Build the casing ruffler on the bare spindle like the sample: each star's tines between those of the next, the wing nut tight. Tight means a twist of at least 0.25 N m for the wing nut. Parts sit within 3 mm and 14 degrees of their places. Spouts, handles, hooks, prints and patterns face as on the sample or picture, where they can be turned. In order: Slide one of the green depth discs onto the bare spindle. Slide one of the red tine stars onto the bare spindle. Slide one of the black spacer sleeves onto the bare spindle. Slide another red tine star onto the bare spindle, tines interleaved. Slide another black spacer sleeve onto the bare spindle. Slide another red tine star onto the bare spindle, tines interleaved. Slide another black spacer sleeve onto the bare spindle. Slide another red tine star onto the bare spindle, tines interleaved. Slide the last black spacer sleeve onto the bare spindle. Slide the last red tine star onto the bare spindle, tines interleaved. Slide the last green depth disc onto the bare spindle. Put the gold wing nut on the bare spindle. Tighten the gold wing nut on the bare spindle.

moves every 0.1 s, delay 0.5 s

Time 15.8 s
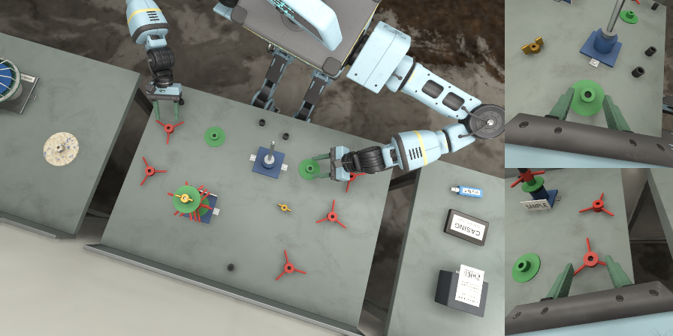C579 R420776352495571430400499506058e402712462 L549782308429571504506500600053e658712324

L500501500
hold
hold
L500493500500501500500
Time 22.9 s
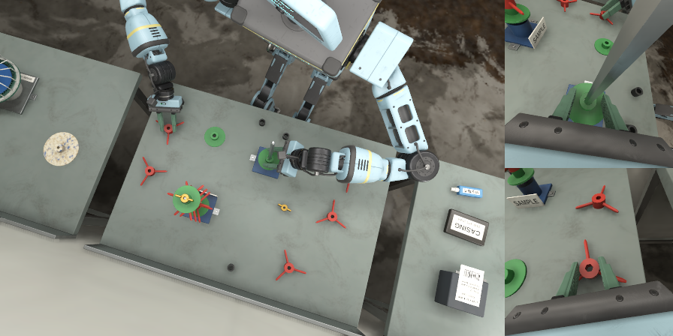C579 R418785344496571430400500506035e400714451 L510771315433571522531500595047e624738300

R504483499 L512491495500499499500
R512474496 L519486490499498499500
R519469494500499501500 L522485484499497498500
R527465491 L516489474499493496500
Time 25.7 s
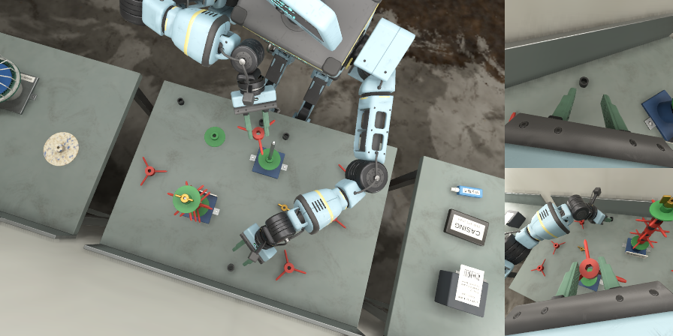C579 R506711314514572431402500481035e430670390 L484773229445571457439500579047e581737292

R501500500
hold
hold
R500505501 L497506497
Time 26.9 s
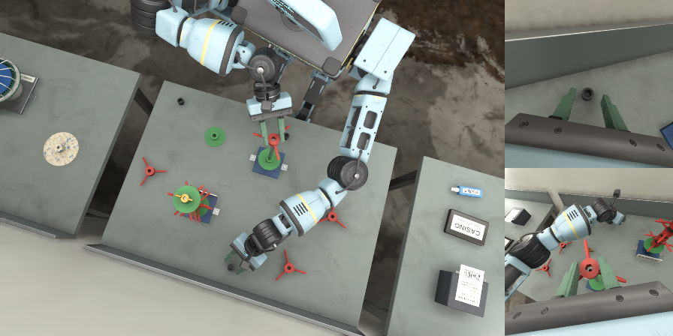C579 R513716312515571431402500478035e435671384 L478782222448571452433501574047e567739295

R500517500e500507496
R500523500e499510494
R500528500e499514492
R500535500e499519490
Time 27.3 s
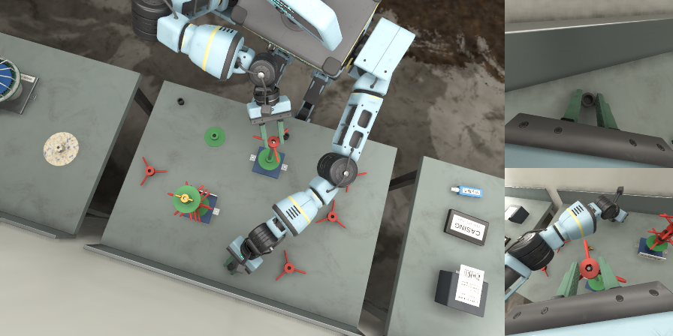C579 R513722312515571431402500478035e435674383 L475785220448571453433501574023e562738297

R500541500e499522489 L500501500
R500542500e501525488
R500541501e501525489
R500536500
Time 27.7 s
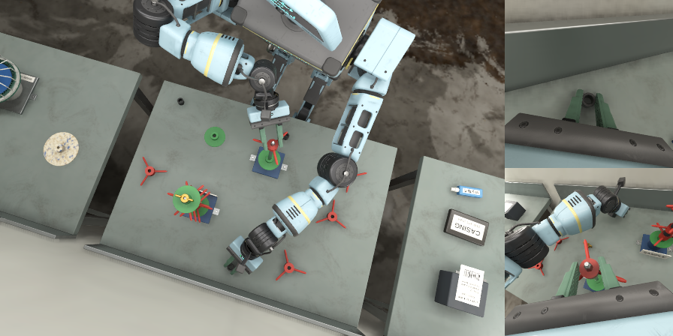C579 R513732312515571431402500478035e435678380 L476785220448571453433501574022e562739297

R500532500
R500527500
R500523500
R500518500e501510497
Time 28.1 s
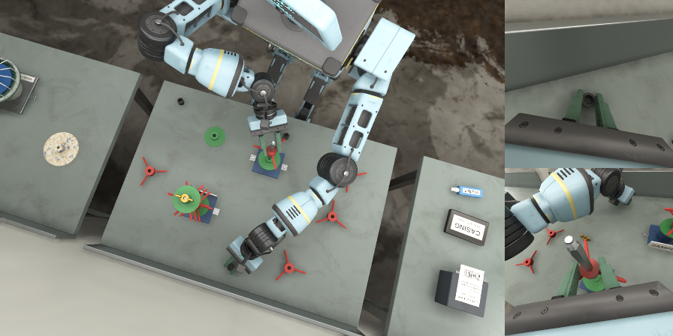C579 R513750312515571431402500478035e435688375 L476785220448571453433501574022e562739297

R500514501
R500508500
R500505500
hold
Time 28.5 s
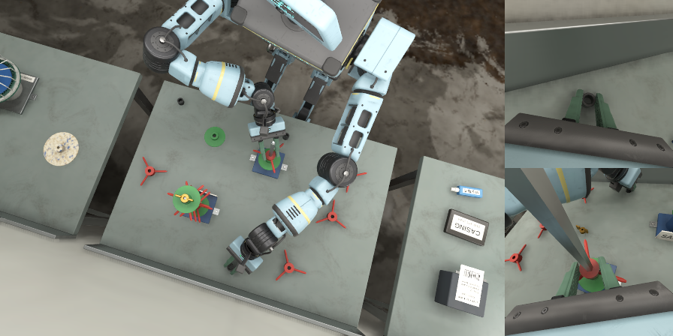C579 R513763312515571431402500478035e435698372 L476785220448571453433501574022e562739297

R500500500
R500500500
R500500500500500500514
hold
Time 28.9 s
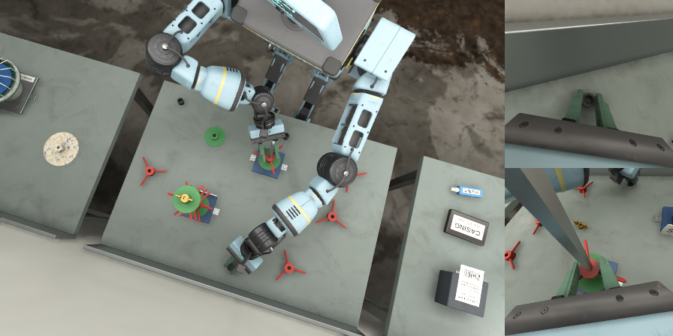C579 R513766312515571431402500478035e435701371 L476785220448571453433501574022e562738297

R500500500
hold
hold
hold
R498494505 L500492502500501500500
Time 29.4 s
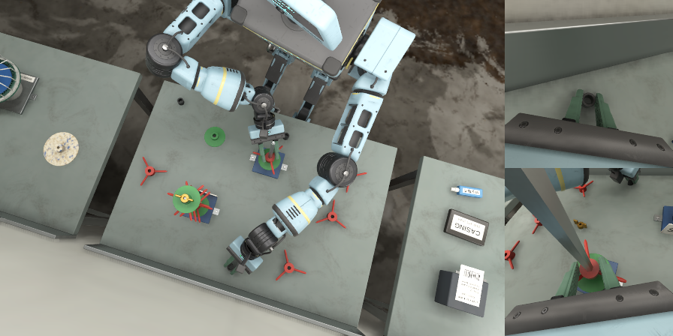C579 R513767312515571431402500478049e435701371 L476785220448571453433501574022e562738297

R496486512 L501483504
R492477519501500500500 L503473510500503501500
R486473523503499500500e484474519 L505469518500506500500e529492490
R476471523505498501500e478467529 L507466527500508500500e534491489
R465474522508498503500 L508464534500510500500
R456484513510497503500 L509465537500511500500
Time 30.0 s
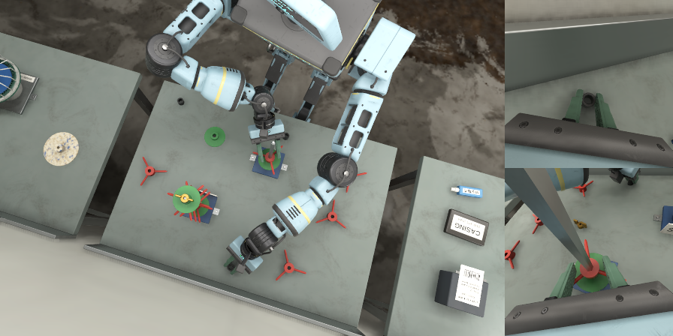C579 R513765313515571431402500478049e434699373 L476783221448571453434501575022e564738296

R450495503512496503508 L509466539501512500500
R447504494511496503500 L509469540501513500500
R446508490509496503500 L510469540501513500500
R447510490507496503500e483507524 L511469541501513500500e525488499
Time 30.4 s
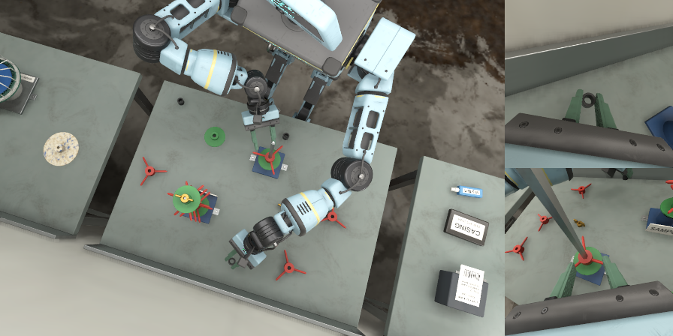C579 R503752324515576437403499476049e425687385 L479768232443571459442501582022e578735292

R447510491504495502500e484509523 L512469541500514500500
R447509492501496501500 L513470541500514500500
R447509493499496500500 L513471541501514500500
R447510493497496499500 L513472541501515499500
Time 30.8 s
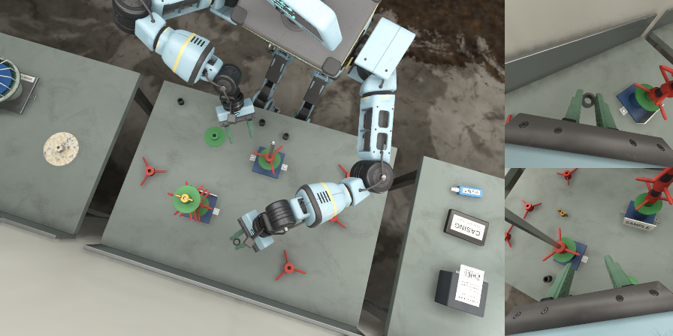C579 R483752324515585449404500471057e414685400 L483755247437571468456501590022e590732290

R447510493496496499500 L514471541500515500500
R447511494495497498500e489520522 L515471541500514500500
R448511495494497498500e491519520 L515471541501513500500
R448512495493497498500 L515471541501513500500
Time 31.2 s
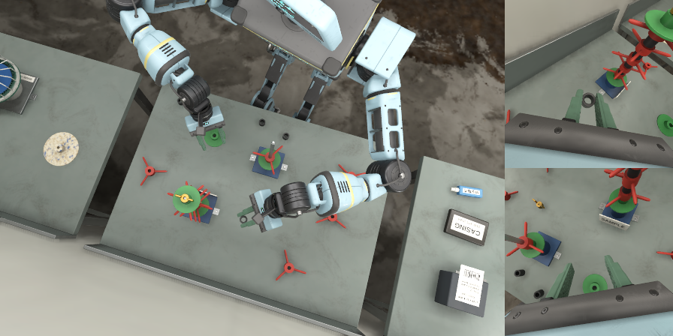C579 R460756321517587454406500465057e407691410 L489742264432571481474501597022e600727290

R448514494493497497500 L516471542500513500500
R449516494493497497500 L516473542501513500500
R451517493493497497500 L516473542501513500500e507488500
R458518492494497497500 L515478539500512500500e506487501
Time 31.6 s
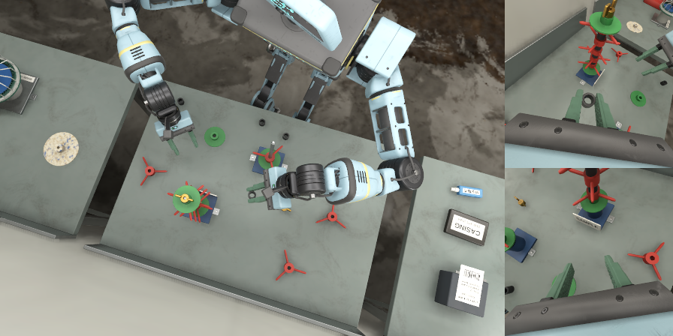C579 R437760318523583450408501460057e402700420 L496730282430571495494501600022e605723290

R466518491495497498500 L513484534500511500500
R477516490495497499500 L510490526501510500500
R488518491497497499500 L507496519501508500500
R495511492 L504498512500505500500
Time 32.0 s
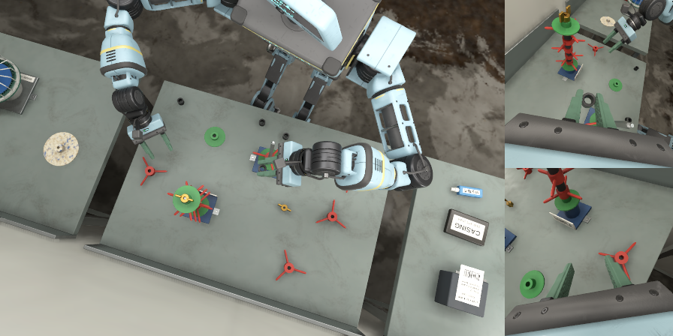C579 R415766316529576443410501456057e401712424 L504718299430571509513501599022e609718290

R499506495 L502500506
L501500503500501500500
hold
hold
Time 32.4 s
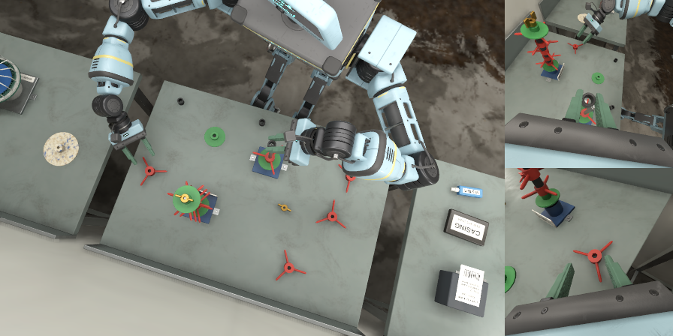C579 R401775312535570439413501451057e402721420 L510712313433571520529501596022e610716291

hold
R502505496 L500507499
R505511492 L500514499501500501500
R507515489 L500517499
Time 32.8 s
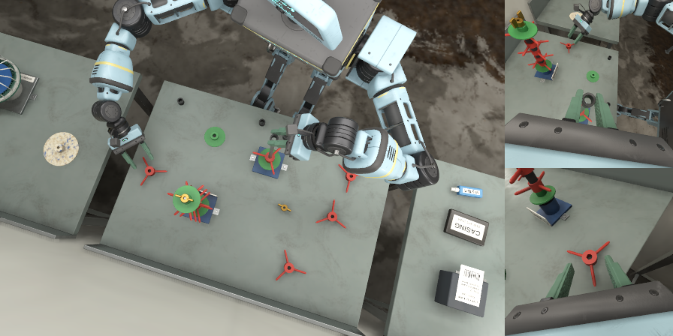C579 R401776311536570438413501451057e403722418 L510712315433571521531501595022e610716291

R507516488 L500516499
R506514490 L500516500
R505511492500500500460 L500517501
R503506495500500500460 L500519500
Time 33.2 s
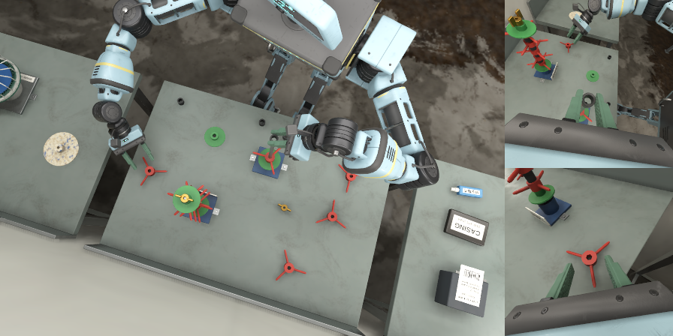C579 R402779309536570438413501451057e403723416 L510716315433571522531500595022e611718291

R501502498500500500460e500498497 L500523500
R500501500 L500529500e510511505
L500534500
L500538500
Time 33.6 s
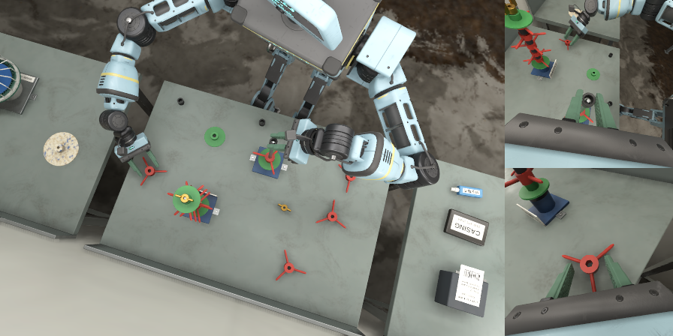C579 R405784305536570439413501451057e405727411 L510722315433570522531500595022e614721292

R500501500500500500460 L500541500
R500500500500500500465 L500539500
L500535500
L501530500
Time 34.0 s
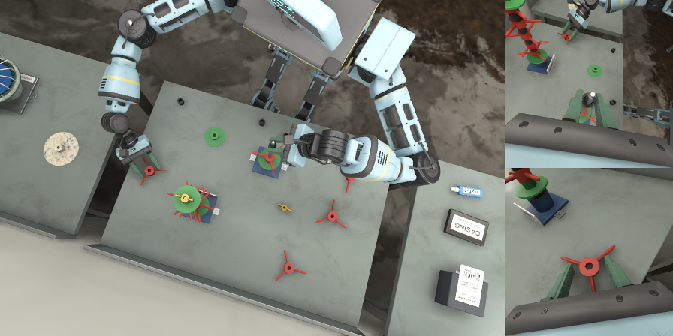C579 R405785304535570438413501451047e406726411 L510734315433570522531500595022e618726294

L501525500
L500520499
L500516499
L500511500
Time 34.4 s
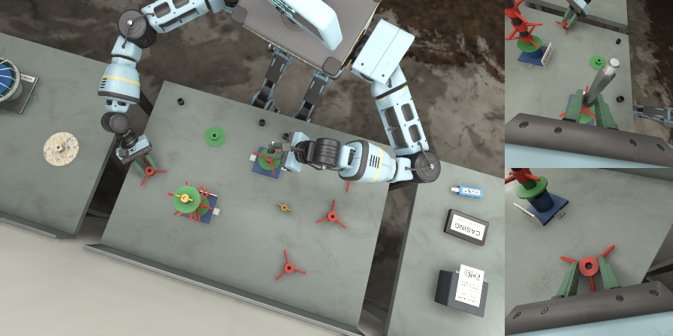C579 R405785304536570438413501451035e406726411 L510751315432570522531500595022e621734298

L500507500
L500503500
L500501500
hold
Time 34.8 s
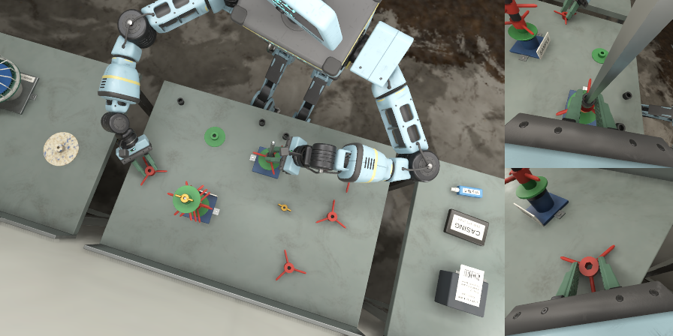C579 R405785304536570438413501451035e406726411 L510760315432570522531500595022e623737300

L500501500500500500521
hold
hold
hold
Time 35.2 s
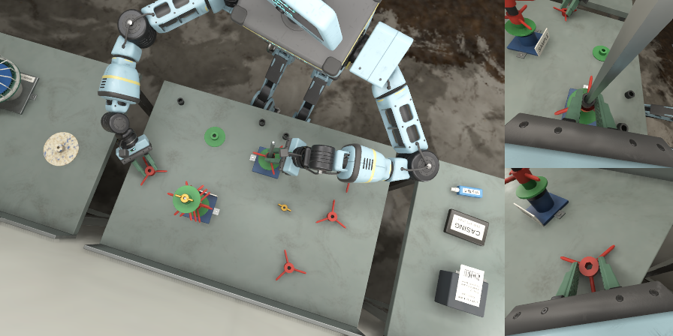C579 R405785304536570438413501451035e406726411 L510762315432570522531500595022e623738300

hold
hold
R502492500 L504495499
R504483501 L509489497
R510473502 L514481496500501500500
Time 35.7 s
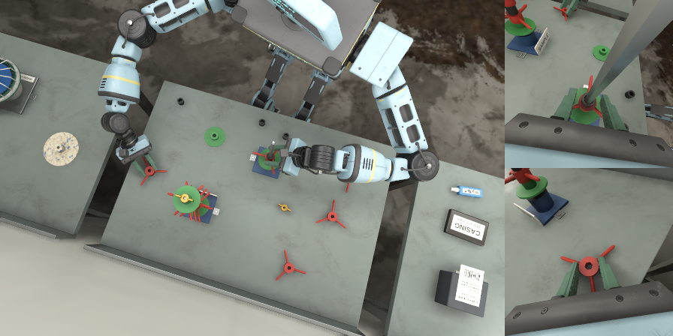C579 R405785304536570438413501451035e406726411 L510762315432570522531500595043e623738300

R518468503 L516475495500503500500e512482501
R526464504 L515467495500505500500
R531462506500500500500e495471512 L514462496500507500500
R534462506 L515462497500510500500
R537463506500500500500 L518466497500512499500
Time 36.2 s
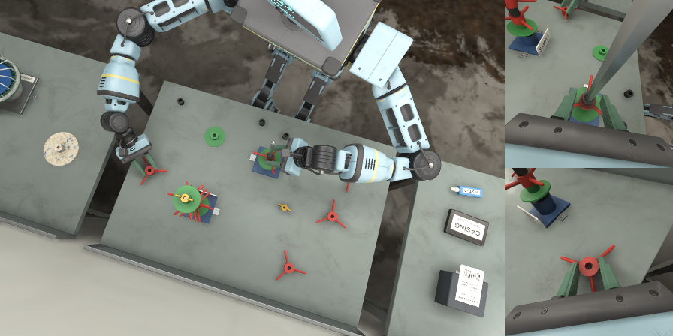C579 R406780305535570439413501451035e404722413 L513759314433570522531500595043e627735300

R538466506500501500500 L525478497500513499500
R538466505 L533489497500513500514
R540467505 L539500496500512500500
R541467505e505473497 L541508496500510500500
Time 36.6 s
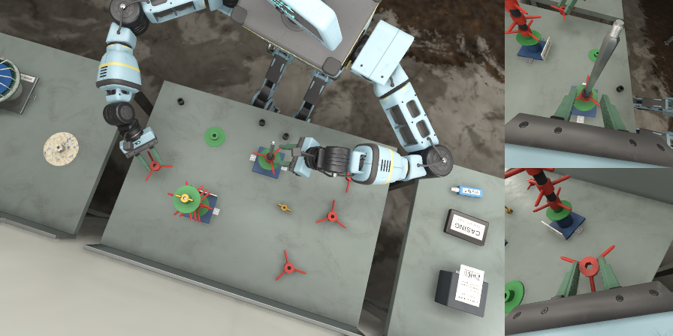C579 R420763307535571438413500451035e402711417 L520742312435570529542500591043e630727300

R541468504e507470495 L540513495500509500500
R541468503500501500500 L540516495500508500500
R541468502 L539518494500506500500
R541471502500501499500 L539520493500505500500
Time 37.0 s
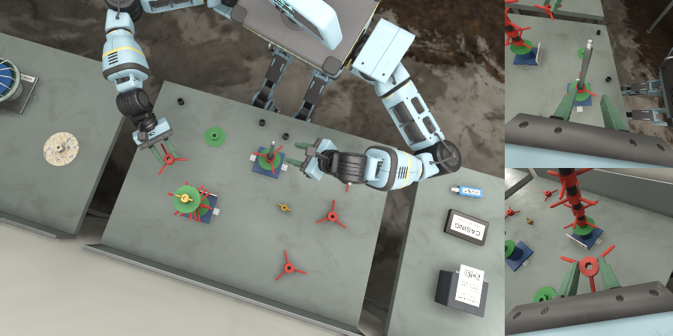C579 R436748309534571438412500452035e403701419 L534736310442571541558500581057e637724304

R542470501500502499500e515472487 L538520492500505500500
R543471501e518469486 L537521492500505499500
R544473501500502500500e520472484 L536522491
R544475500500504500500e518482481 L536522490500502500500
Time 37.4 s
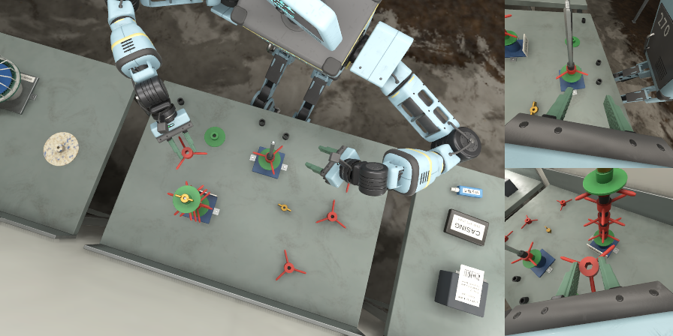C579 R452736310533571438412499453035e406689416 L549742308447570547566500575057e649718314

R545478501500505500500e518488478 L535523489
R546480502500506500500e520489476 L534524488500501500500
R547483503500508499500e523489474 L532526489
R546487504500509499500e525491473 L530527490
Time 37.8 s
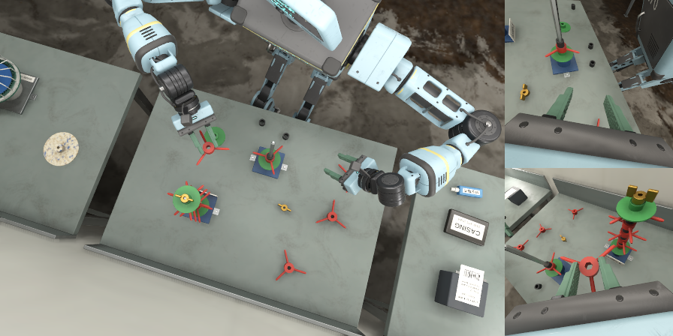C579 R473722310531571437410500456035e413677410 L567752303450570551571500570057e656711322

R542491505499509500500e526493474 L525527492499501499500
R536495505499508500500e526492478 L519525495
R529498504500506499500e521495482 L510521499500502500500
R521500503500504499500e515503483 L503517502500502500500
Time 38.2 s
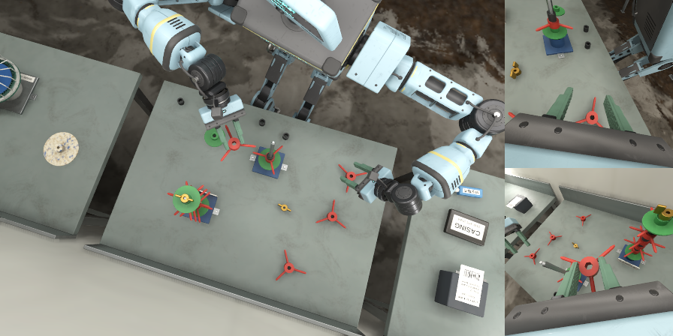C579 R490715311525571435407499463035e422671399 L580761299450570552572500569057e659706326

R513501502500502500500e510504488 L500512502
R507501501500501500500 L499506502500501499500
hold
hold
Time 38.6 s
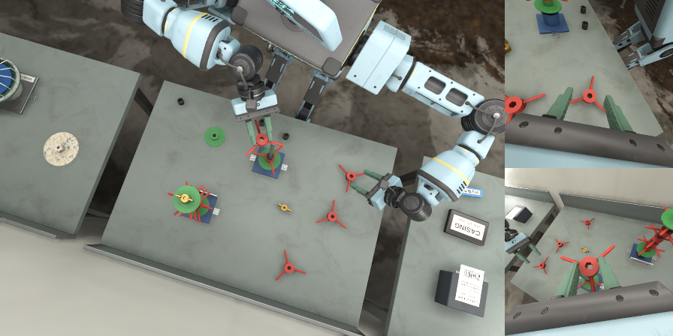C579 R508711312517571431403499475035e433668389 L590772295451570552573500568057e659707326

hold
R500506500
R501511501 L500500500
R501513501
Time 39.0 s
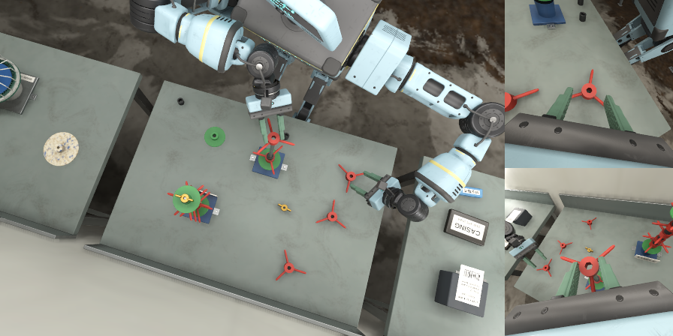C579 R513712313515571431402500478035e435669386 L590776296453570553575500566057e659709325

R500513500
R500513500
R500513500
R500513500
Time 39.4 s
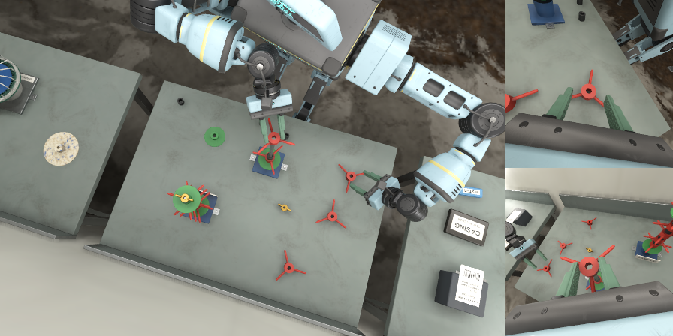C579 R513714313515571431402500478035e435670385 L590776296453570553575500566057e659709325

R500514501
R500517500e500506496
R500521500e501507495
R500528500e499512493
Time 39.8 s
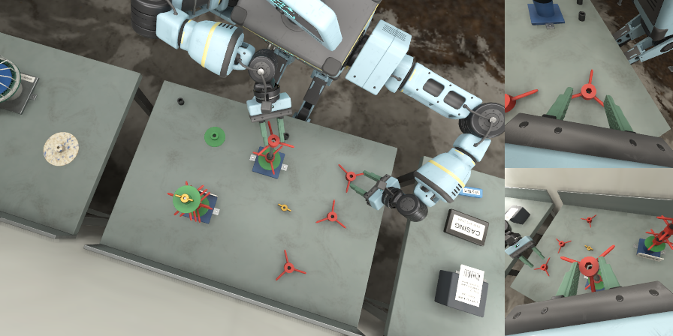C579 R513719313515571431402500478035e435673384 L590776296453570553575500566057e659709325

R500534501e499519490
R500538501e500521489
R500538500e500523489
R500534500e500520491
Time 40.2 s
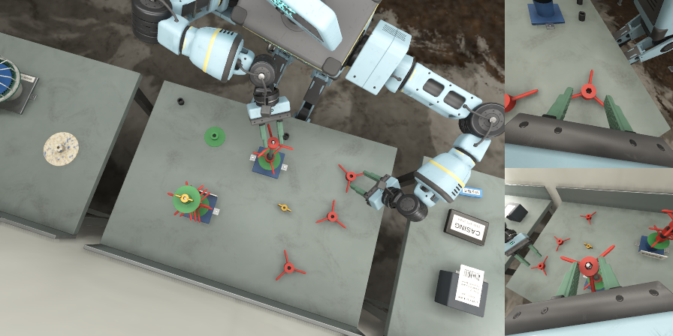C579 R513728313515571431402499478035e434676382 L590776296453570553575500566057e659709325

R500530500
R500524501
R500520501
R500514500
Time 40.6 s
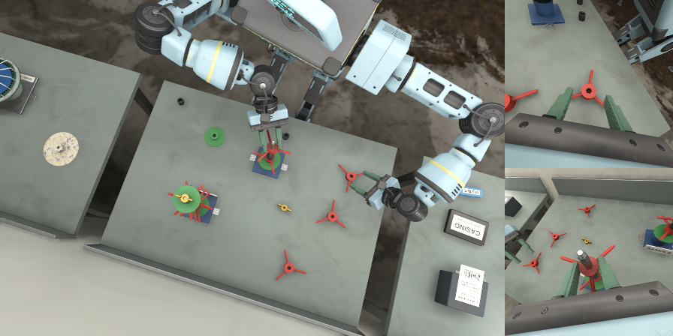C579 R513741313515571431402499478035e434685377 L590776296453570553575500566057e659709325

R500510500
R500505500
hold
hold
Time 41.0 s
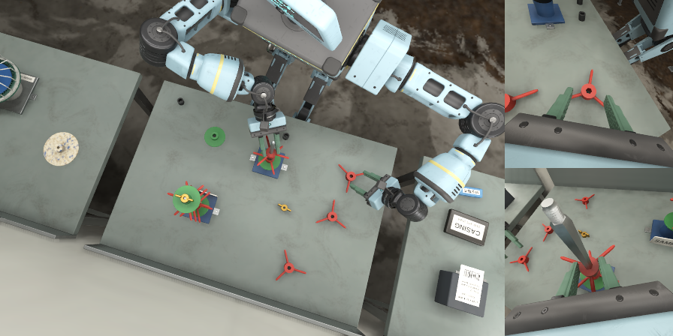C579 R513755313515571431402499478035e434693374 L590776296453570553575500566057e659709325

R500500500500499500514
hold
hold
hold
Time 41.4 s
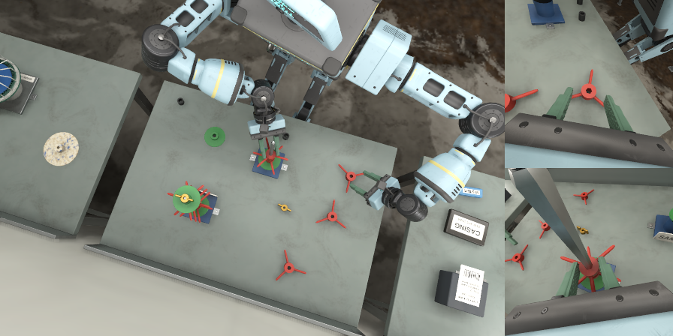C579 R513758313515571431402499478035e434695373 L590776296453570553575500566057e659709325

hold
hold
R499495506
R497488512e495488507
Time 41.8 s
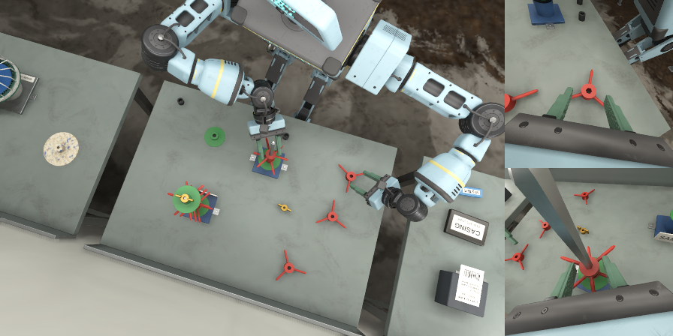C579 R513758313515571431403499477049e434695374 L590776296453570553575500566057e659709325

R495479516500498500500e491480513
R495472518499495500500
R497466516498491499500
R499466514498487499500
R503478517499485500500
R507495523500484500500e487495516
